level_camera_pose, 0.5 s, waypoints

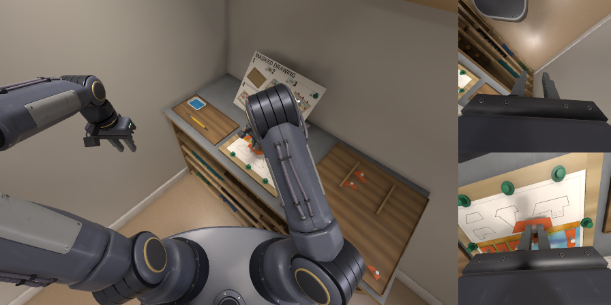R 122 698 503, 0 100 0, -59 0 81, 11. L -336 496 353, 0 100 0, -100 0 0, 30. Base. Head 0 56. Camera 768, 0 83 56, 100 0 0
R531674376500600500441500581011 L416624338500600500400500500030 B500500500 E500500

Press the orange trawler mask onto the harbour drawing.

R518675380500600500434500575000 B500500501 E504499
